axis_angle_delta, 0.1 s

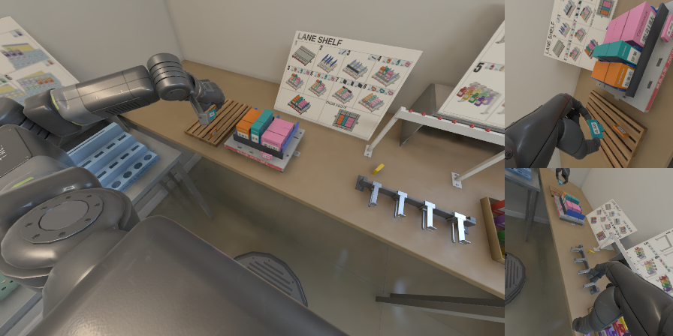R 294 -402 210, 0 1 -100, 71 70 1, 79, tips 15 0 124, 24 94 126, 6 94 125, -10 40 66, -21 39 60. L 437 409 142, 17 45 -88, -94 35 0, 22, tips 15 -21 124, 15 -71 125, 7 -45 63, -10 -41 56, -22 -41 51. Base. Head 29 52. Camera 83 36 499, 49 30 -82, 49 -87 -3

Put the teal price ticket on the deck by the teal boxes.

right position: 0.0 0.0 0.0; gripper: 7.9; thumb: 0.0 0.0 0.0; index: 0.0 0.0 0.0; middle: 0.0 0.0 0.0; ring: 0.0 0.0 0.0; little: 0.0 0.0 -0.1
left position: -0.7 -4.5 1.0; rotation: -0.01 0.02 -1.00 19.0; gripper: 0.7; thumb: 0.0 -1.1 -0.2; index: 0.1 1.1 -0.2; middle: 0.0 0.0 0.1; ring: 0.0 -0.1 -0.1; little: 0.0 -0.1 -0.1
base: 0.0 0.0 0.0
